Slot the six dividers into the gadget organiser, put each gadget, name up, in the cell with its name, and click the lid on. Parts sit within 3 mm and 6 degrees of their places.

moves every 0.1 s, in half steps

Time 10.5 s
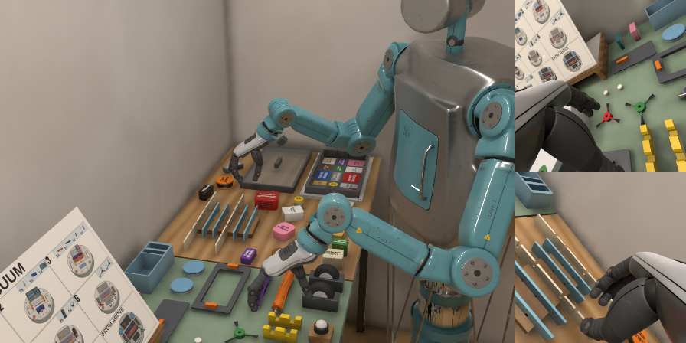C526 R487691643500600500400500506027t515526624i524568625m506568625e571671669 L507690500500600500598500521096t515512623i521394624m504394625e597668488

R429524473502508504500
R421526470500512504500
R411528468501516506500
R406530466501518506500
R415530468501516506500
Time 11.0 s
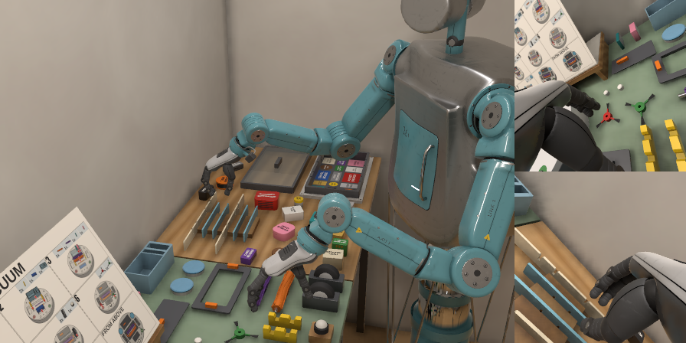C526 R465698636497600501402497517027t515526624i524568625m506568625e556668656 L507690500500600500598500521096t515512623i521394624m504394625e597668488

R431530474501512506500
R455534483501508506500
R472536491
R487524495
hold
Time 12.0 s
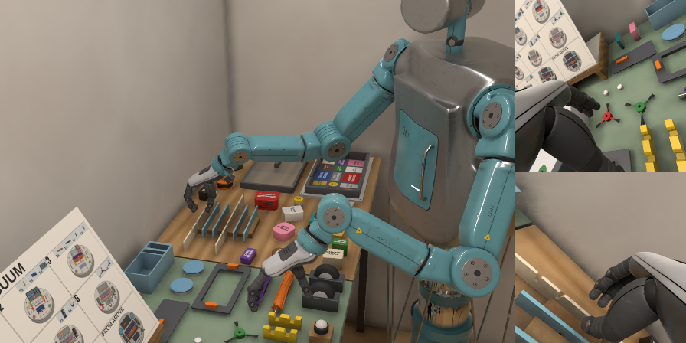C526 R453708631494600501403494523021t515529624i524565626m506565625e550665647 L507690500500600500598500521096t515512623i521394624m504394625e597668488

R500528500t500501500i500499500m501500500
R499526498t501508498i499496499m500496499
R499520498t500501500i500498500m500498500
R499512498t500505499i500497499m500497499
Rt501512496i499493498m500494498
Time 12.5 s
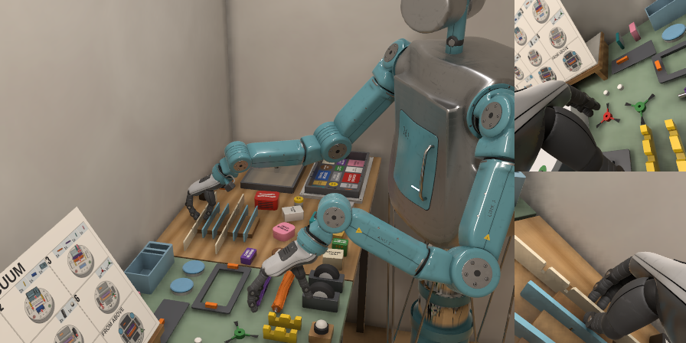C526 R453714631494600501403494523012t515534624i523561625m506561625e550665646 L507690500500600500598500521096t515512623i521394624m504394625e597668488

Rt500501500i500499500m500499500
Rt500504499i500498500m500497500
Rt499492503i501504502m500503502
Ri501503501
Rt500498502i500498501m500498501
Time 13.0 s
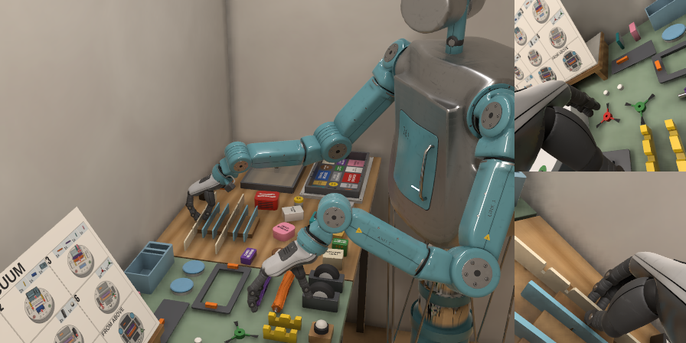C526 R453714631494600501403494523010t515534624i524560626m506560625e550665646 L507690500500600500598500521096t515512623i521394624m504394625e597668488

Rt500505500i500494500m500495500
Rt500507500i500493500m500494500
Rt500506499i500493499m500494499
Rt500502500i500496500m500497500
Rt501505498i499497498m500498498
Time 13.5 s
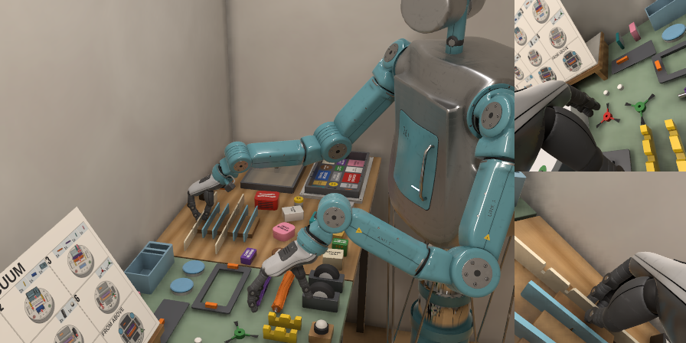C526 R453714631494600501403494523001t515538625i524554626m507554626e550665646 L507690500500600500598500521096t515512623i521394624m504394625e597668488

Rt501509497i498496498m499497498
Rt501512495i498495497m499496497
Rt501511496
Ri499494498m500495498
hold
hold
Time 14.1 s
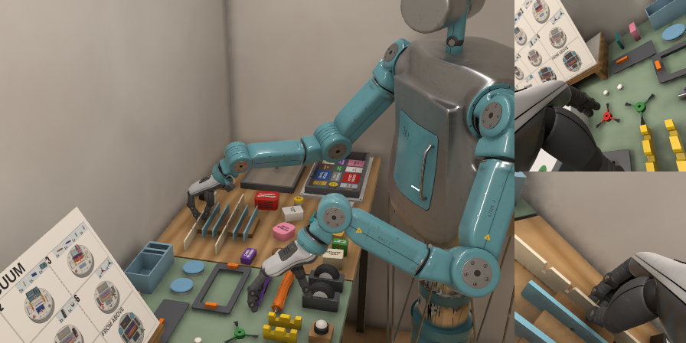C526 R453714631494600501403494523000t515539624i524554626m506554625e550665646 L507690500500600500598500521096t515512623i521394624m504394625e597668488

R500494500
R500478500
R501462502
R504446505
R513440518
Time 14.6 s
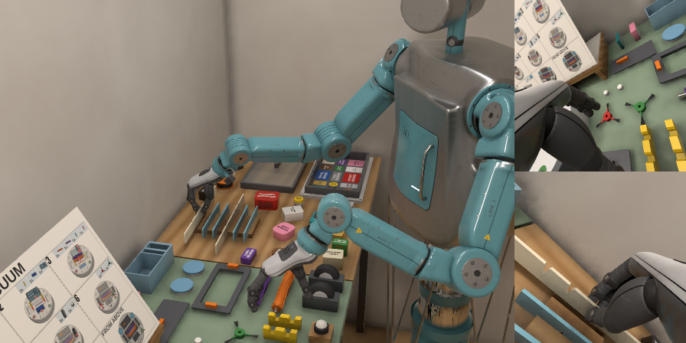C526 R453708631494600501403494523000t515539624i524554626m506554625e550665648 L507690500500600500598500521096t515512623i521394624m504394625e597668488

R530448548
R547462575
R558480590
R564494594502502499500
R568500592
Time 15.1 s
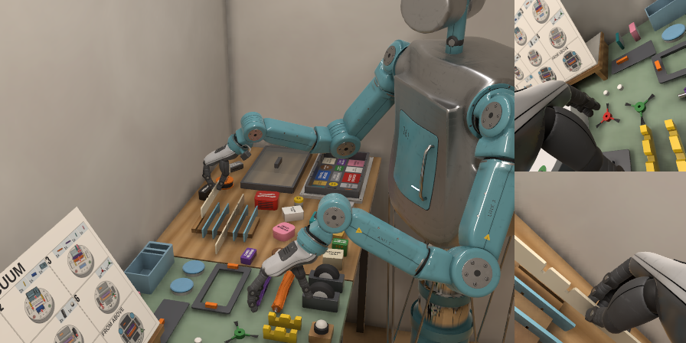C526 R466698650494600502403493524000t515539624i524553626m506554625e561669662 L507690500500600500598500521096t515512623i521394624m504394625e597668488

R571500589
R575500587499502498500e576500571
R579500583
R582500579
R587500575
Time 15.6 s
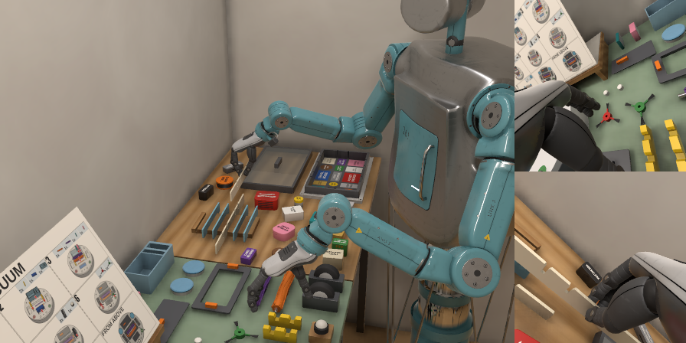C526 R486698672494600502403494525000t515539624i524553626m506554625e582669680 L507690500500600500598500521096t515512623i521394624m504394625e597668488

R589500571
R593502565500502500500
R596502562
R598500557
R600500551501502497500
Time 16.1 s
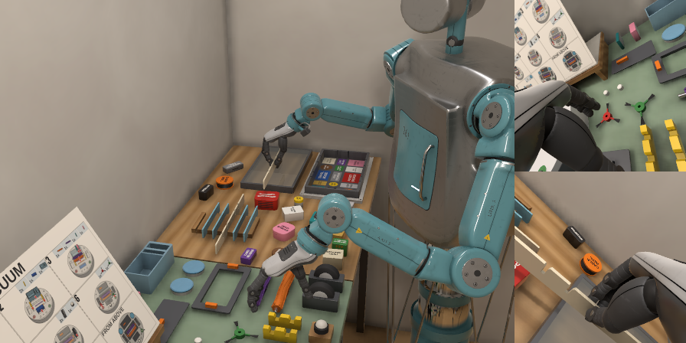C526 R509698688493600502404493526000t515539624i524553626m506554625e609664688 L507690500500600500598500521096t515512623i521394624m504394625e597668488

R603500548
R607502542
R609502536500502500500
R609500532
R604500530
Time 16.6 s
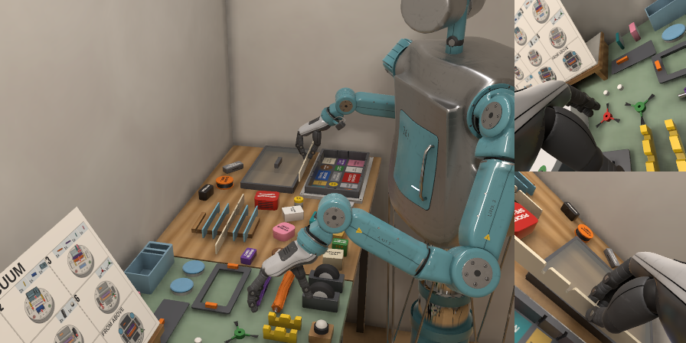C526 R540698700494600502404493527000t515539624i524553626m506554625e638654683 L507690500500600500598500521096t515512623i521394624m504394625e597668488

R590504525e573460463
R573510520499502498500e551484453
R550522513
R529526507
R512518503
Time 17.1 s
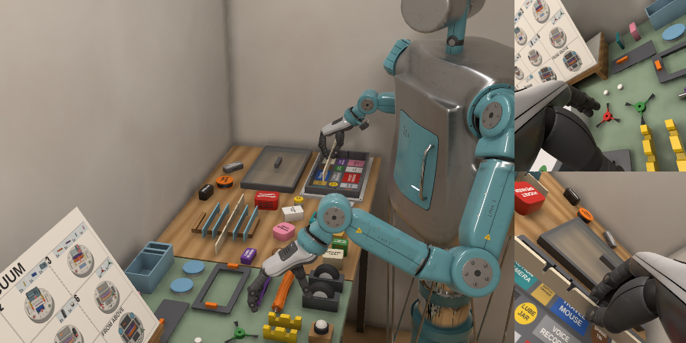C526 R557702704494600502404494528000t515539624i524553626m506554625e650648674 L507690500500600500598500521096t515512623i521394624m504394625e597668488

R503506501
hold
hold
R499504498503500501500
R499510498503502503500
R499512498503502503500
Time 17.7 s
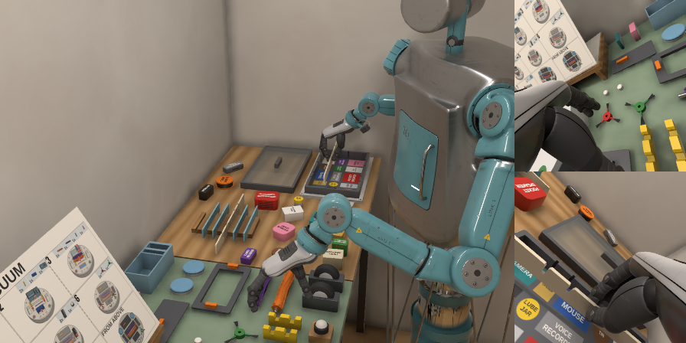C526 R557703704494600503404493528000t515539624i524553626m506554625e650649673 L507690500500600500598500521096t515512623i521394624m504394625e597668488

R499512498503502503500
R499506498503502503500
hold
hold
hold
R500502500
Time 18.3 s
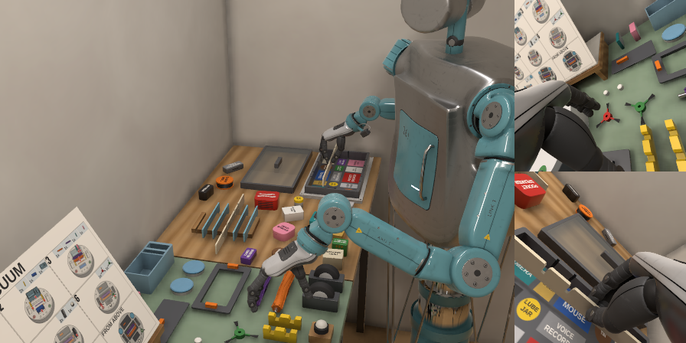C526 R557705704492600505405491529000t515539624i524553626m506554625e650651670 L507690500500600500598500521096t515512623i521394624m504394625e597668488

R500504500502502499500
R500506500
R500506500
R502504499500498500500
R502502499500496500500
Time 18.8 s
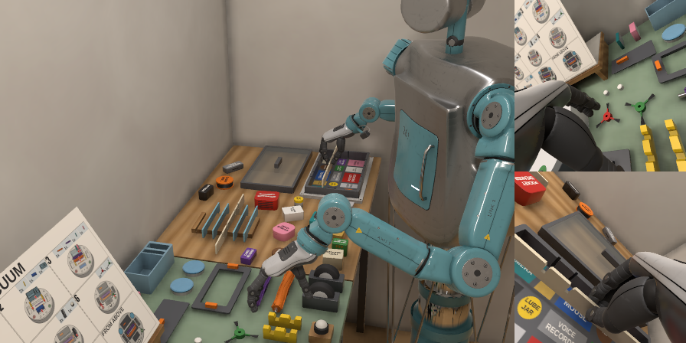C526 R557706704492600506405491529000t515539624i524553626m506554625e650651669 L507690500500600500598500521096t515512623i521394624m504394625e597668488

R500502500
R499504503497500499500
R499506503
R501506502498500501500
R502504499498502501500
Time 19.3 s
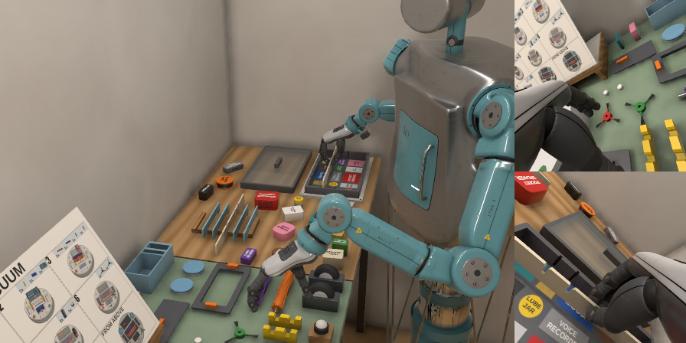C526 R557707705492600505405491529000t515539624i524554626m506554625e650651671 L507690500500600500598500521096t515512623i521394624m504394625e597668488

R504502500496502502500
R500500500
hold
R498500501
hold
hold
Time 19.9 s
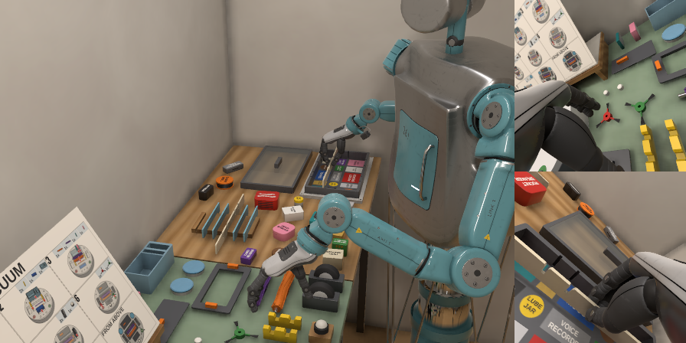C526 R557708704492600503405491530000t515539624i524553626m506554625e650651671 L507690500500600500598500521096t515512623i521394624m504394625e597668488

R500512500
R500522500
R502526499502500499500
R502524499
R500518500
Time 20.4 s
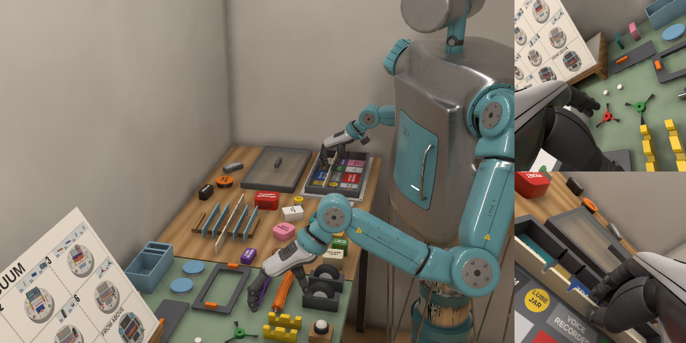C526 R557712704492600504405491529000t515539624i524553626m506554625e649652670 L507690500500600500598500521096t515512623i521394624m504394625e597668488

R500514500
hold
hold
hold
Rt501507498i499495498m500496498
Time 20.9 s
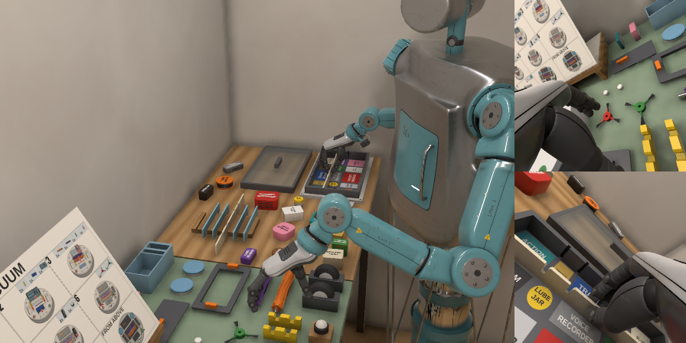C526 R557714705492600504405491529000t515539624i524553626m506554625e649653669 L507690500500600500598500521096t515512623i521394624m504394625e597668488

R500502500t500502499i500498499m500499499
Rt500499500i500501500m500501500
Rt500499500i500502500m500502500
Rt500499500i500502500m500502500
Rt500498500i500503500m500503500
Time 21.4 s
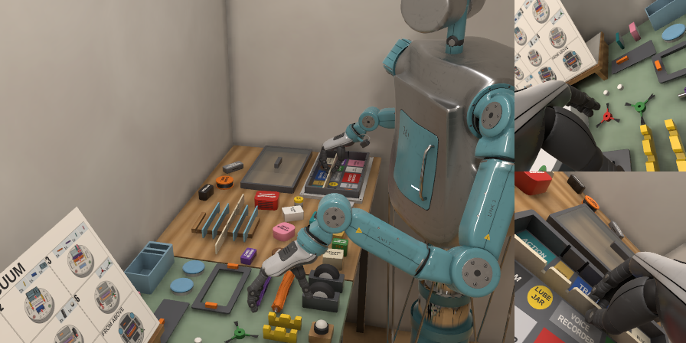C526 R557714705492600504405491530003t515537624i524555626m507556625e649653669 L507690500500600500598500521096t515512623i521394624m504394625e597668488

Rt500494500i500507500m500506500
Rt500489500i500511500m500511500
Ri500511500m500510500
Rt500493500i500507500
hold
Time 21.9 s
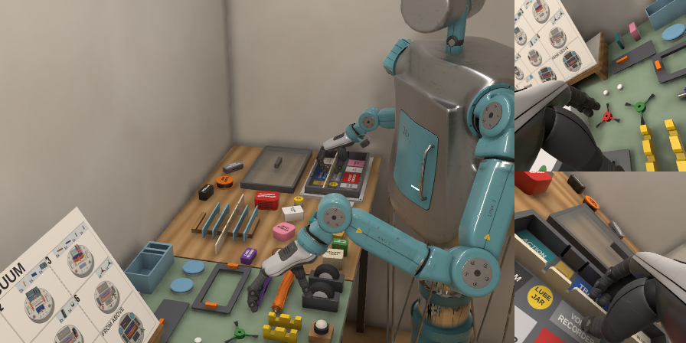C526 R557714705492600504405491530024t515527624i524567626m507567625e649653669 L507690500500600500598500521096t515512623i521394624m504394625e597668488

hold
R500496500
R496474500
R487450499
R461444500
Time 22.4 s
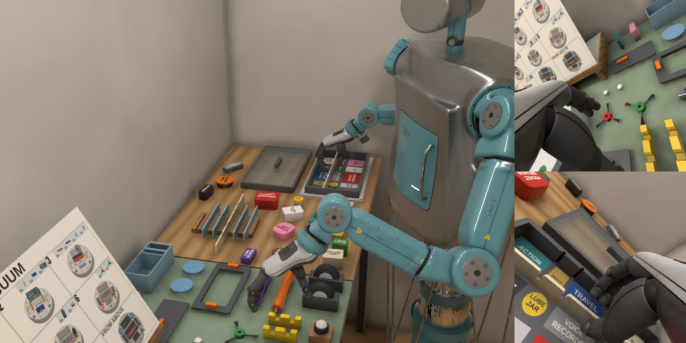C526 R556711704492600504405491530028t515525624i524569626m507568625e649652671 L507690500500600500598500521096t515512623i521394624m504394625e597668488

R435452501499498498500
R410468501
R396482499500498500500
R389492497
R389496493500498500500
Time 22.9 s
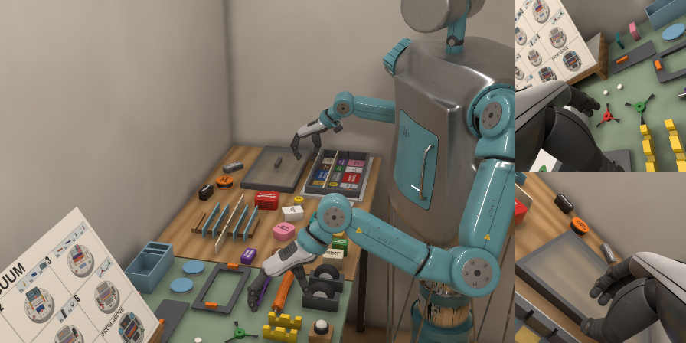C526 R533701704492600503404492528028t515525624i524569626m507568625e630660682 L507690500500600500598500521096t515512623i521394624m504394625e597668488

R390498486
R392500479500498500500
R395500471
R397500461500498500500
R403500450
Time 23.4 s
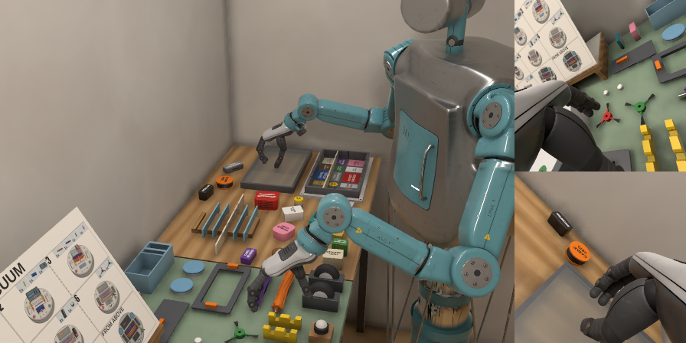C526 R504702698493600503404493527028t515525624i524569626m507568625e602666686 L507690500500600500598500521096t515512623i521394624m504394625e597668488

R410498437498498501500
R421498426498498501500
R430500418
R440500406500498500500
R450500400
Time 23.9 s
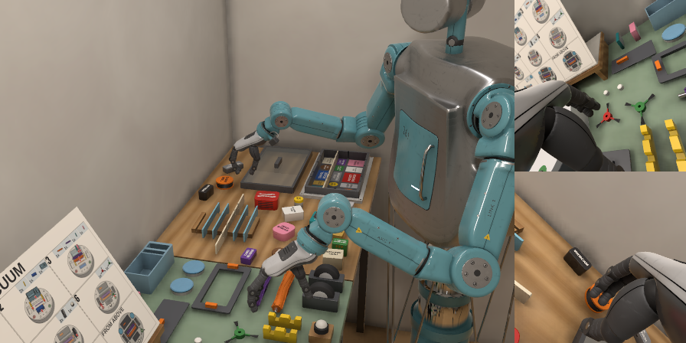C526 R484701678494600502404493526028t515525624i524569626m507568625e581670678 L507690500500600500598500521096t515512623i521394624m504394625e597668488

R464500396500498500500
R472500394
R481500390498498501500
R487500389
R493500391500498500500
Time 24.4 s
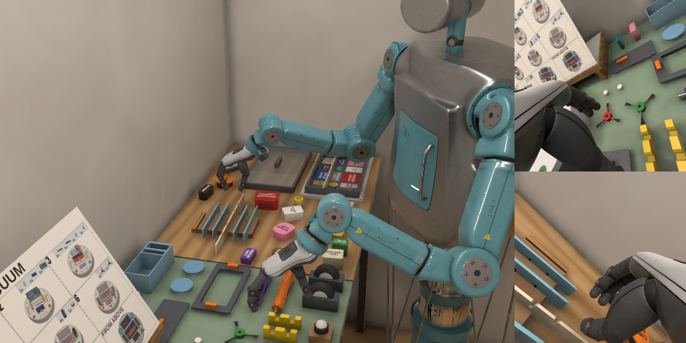C526 R477701650494600502403494524028t515525624i524569626m507568625e571674662 L507690500500600500598500521096t515512623i521394624m504394625e597668488

R496502394500498500500
R498504409
R497508425499498498500e484500465
R498518448e487496491
R499524468e495498498
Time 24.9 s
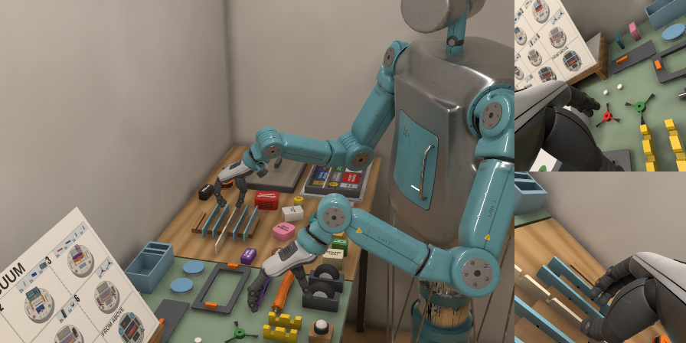C526 R476703628495600502403494523028t515525624i524569626m507568625e567675651 L507690500500600500598500521096t515512623i521394624m504394625e597668488

R501518487
hold
R500502500
hold
R500502500t500503500i500496500m500497500
R500510500t500505500i500494500m500495500
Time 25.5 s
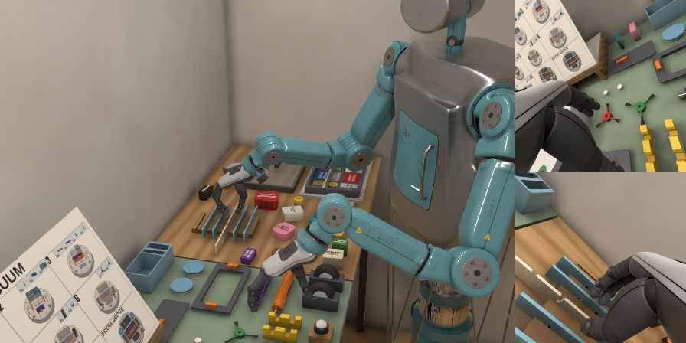C526 R476706626495600502403494523027t515526624i524568626m507568625e567675651 L507690500500600500598500521096t515512623i521394624m504394625e597668488

R500522500i500494500m500495500
R500526500t500505500i500495500m500495500
R500526500t501502499i499498499m500499499
R500522500t501511497i499494498m499494498
R500518500t501500500i500499500m500499500
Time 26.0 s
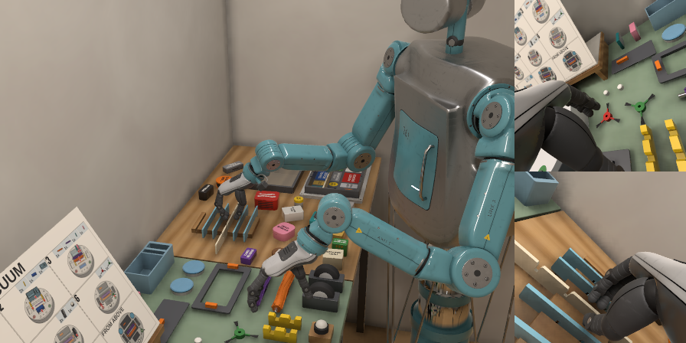C526 R475711626495600502403495523014t515532624i524561625m507562625e568675650 L507690500500600500598500521096t515512623i521394624m504394625e597668488

R500510500499500503500t501507498i500496499m500496499
Rt501513496i499493498m500494498
R500502500500500500500t499498501i500501501m500501501
Rt499493503i501505502
R500500500t499491503i501505501m500505502
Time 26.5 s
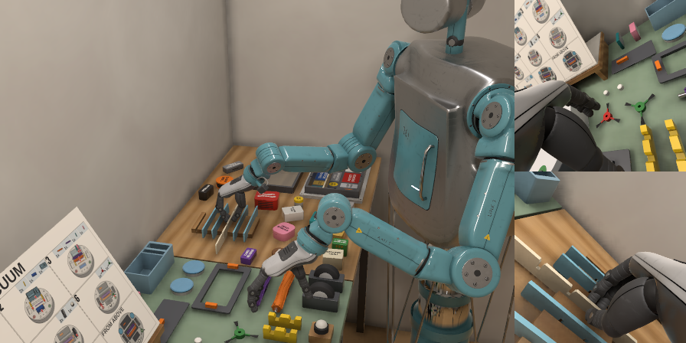C526 R475713626494600501403494523007t515536623i524559625m506559625e568675650 L507690500500600500598500521096t515512623i521394624m504394625e597668488

Rt500496501m500502500
Rt500503500i500496500m500498500
Rt500506500m500496500
Rt500506500i500494500
Rt500505500i500494500m500495500
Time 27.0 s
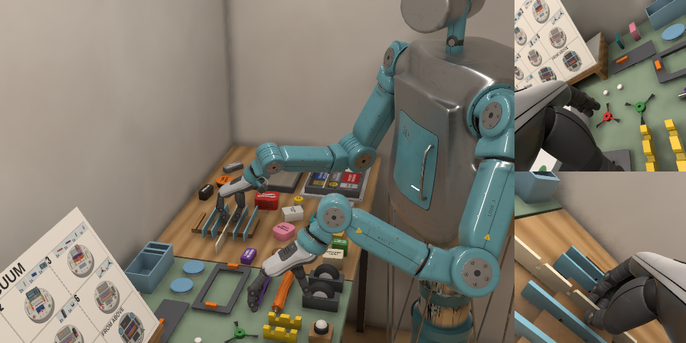C526 R475713626494600501403494523006t515536625i524557626m506558625e568675650 L507690500500600500598500521096t515512623i521394624m504394625e597668488

Rt500505500i500494500m500495500
Rt500501500i499499499m500495500
Rt500504498i499497498m500499499
Rt501509497i498496498m500499498
Rt501513495i499494498m500497497
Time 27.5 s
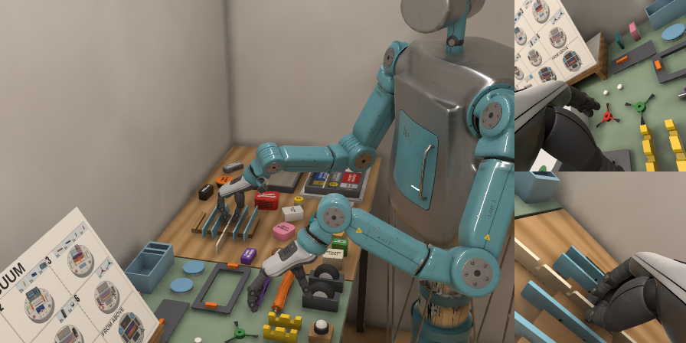C526 R475713626494600501403494523001t515539625i524554625m507555625e568675650 L507690500500600500598500521096t515512623i521394624m504394625e597668488

hold
Rt501511496
Ri498493498
hold
hold
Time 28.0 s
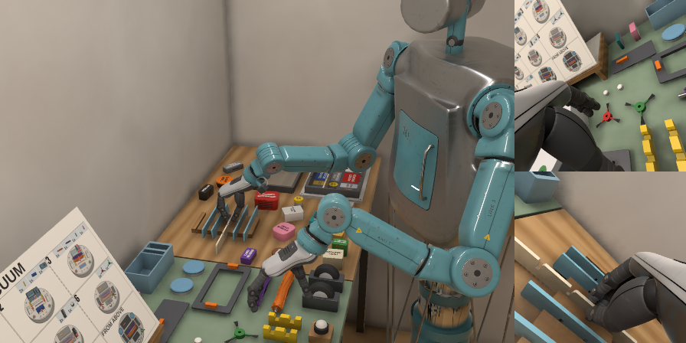C526 R475713626494600501403494523000t515540624i524554626m507555625e568675650 L507690500500600500598500521096t515512623i521394624m504394625e597668488

hold
hold
R500498500
R500484500
R500466500
R503448503500494500500
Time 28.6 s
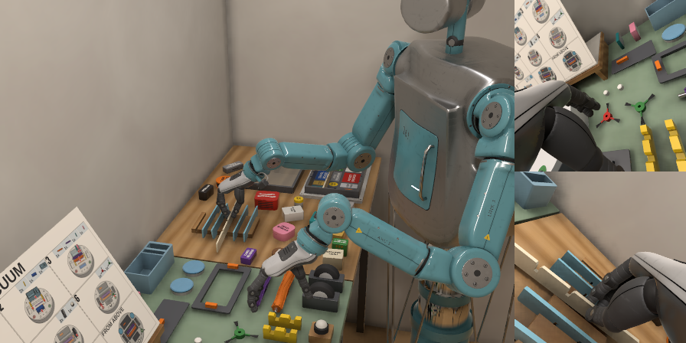C526 R476709626494600501403494523000t515540624i524554626m507555625e568675650 L507690500500600500598500521096t515512623i521394624m504394625e597668488

R508442507500488500500
R523450522500472500500
R541464536500454500500
R551478545500444500500
R555490548500444500500
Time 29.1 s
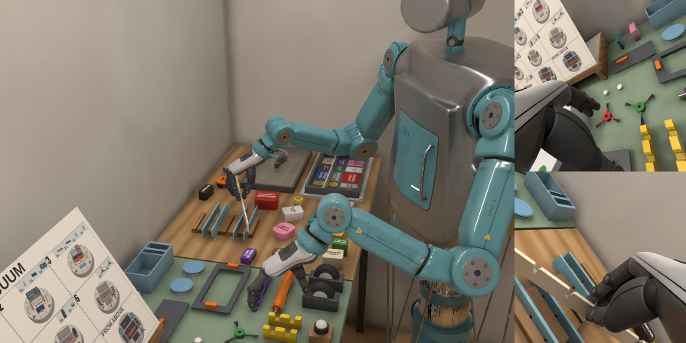C526 R484698634493600499401493488000t515540624i524554626m507555625e573673666 L507690500500600500598500521096t515512623i521394624m504394625e597668488

R555498548499444498500
R557500549499444498500
R557500549499444498500
R557500549500444500500
R555500550500444500500
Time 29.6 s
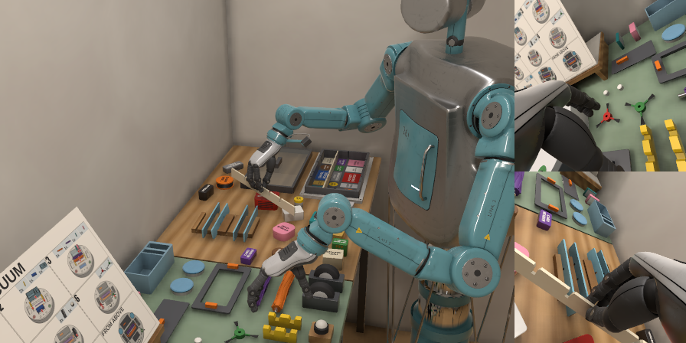C526 R500698646494600497420494441000t515540624i524553626m507555625e584662691 L507690500500600500598500521096t515512623i521394624m504394625e597668488

R555500550499444498500
R554500550499444498500
R554502550499444498500
R555502550499444498500
R555500550499444498500
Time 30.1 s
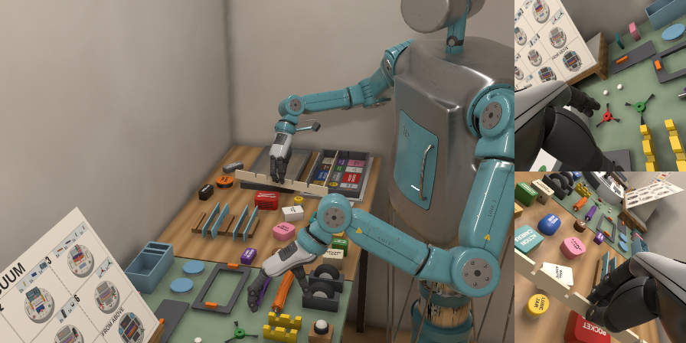C526 R514698658497600495459494409000t515540624i524553626m507555625e590648704 L507690500500600500598500521096t515512623i521394624m504394625e597668488

R555500550500444500500
R555500550500444500500
R555502550499446498500
R555502550501446497500
R555502550502444499500
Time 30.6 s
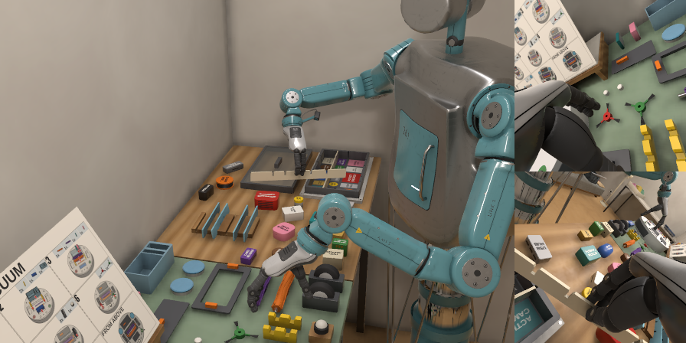C526 R529698671500600494508494401000t515540624i524553626m507555625e592641708 L507690500500600500598500521096t515512623i521394624m504394625e597668488

R555500550502444499500
R557500549501444497500
R557502549501444497500
R555502550502444499500
R557502549502444499500t502510497i499495498m499495498
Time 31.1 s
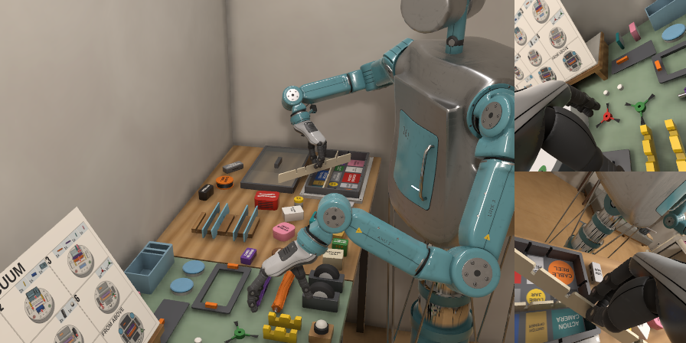C526 R544698683502600495556494417000t515540624i524553626m507555625e593636711 L507690500500600500598500521096t515512623i521394624m504394625e597668488

R557500549501444497500e506468513
R557500549501444497500e503456516
R555502550502444499500e510464513
R556502547502444499500e519480507
R554504546502446499500e528486505
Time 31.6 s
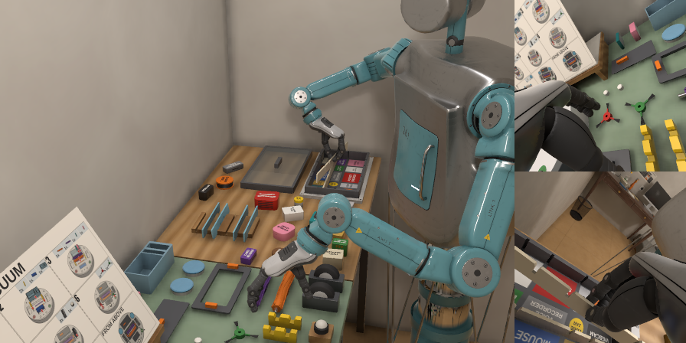C526 R559698696505600497589494455000t515540624i524554626m507555625e596628714 L507690500500600500598500521096t515512623i521394624m504394625e597668488

R550508543502452499500
R539518533502470499500
R525526522499488498500
R511518510
R503506503
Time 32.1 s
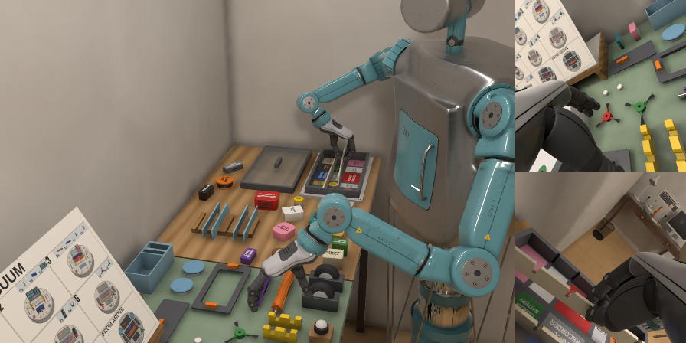C526 R566703702506600498596494473000t515540624i524554626m507555625e601627714 L507690500500600500598500521096t515512623i521394624m504394625e597668488

R500500500503500501500
R500500500
hold
hold
R499506498503508497500
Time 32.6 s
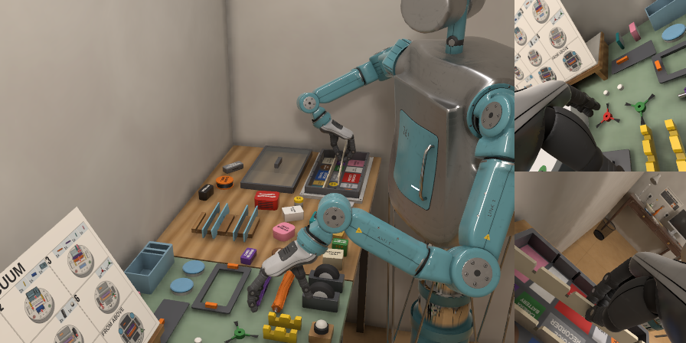C526 R566703702506600499596494473000t515540624i524554626m507555625e601627714 L507690500500600500598500521096t515512623i521394624m504394625e597668488

R497510499506514493500
R498506501504510494500
hold
R500500500
hold
hold
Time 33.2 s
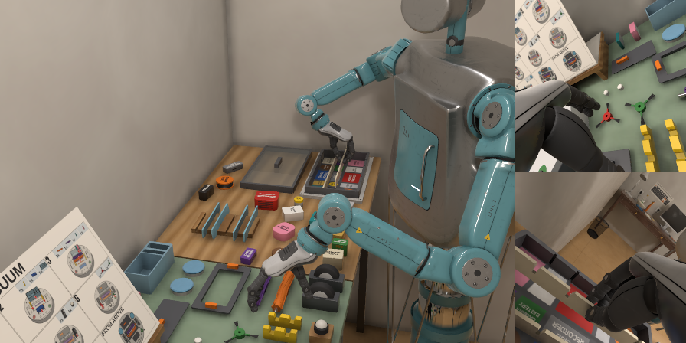C526 R566704702509600501594492466000t515540624i524554626m507555625e598628714 L507690500500600500598500521096t515512623i521394624m504394625e597668488

R500500500502502499500
R499502498
R499506498
R500508500
R503504501501498502500
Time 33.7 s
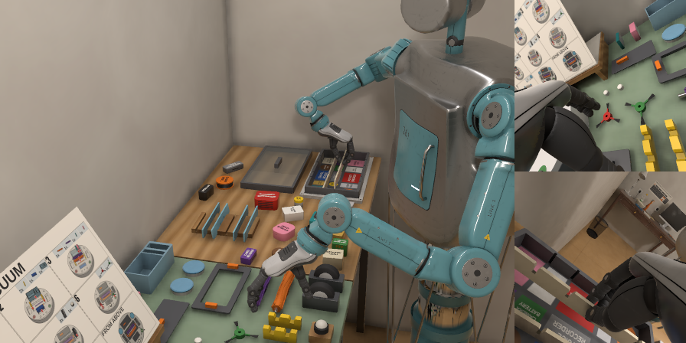C526 R566705702510600501593491465000t515540624i524554626m507555625e598628714 L507690500500600500598500521096t515512623i521394624m504394625e597668488

R502502499
R500504500500498500500
R498506501
R498504501498500501500
R500504500496500502500
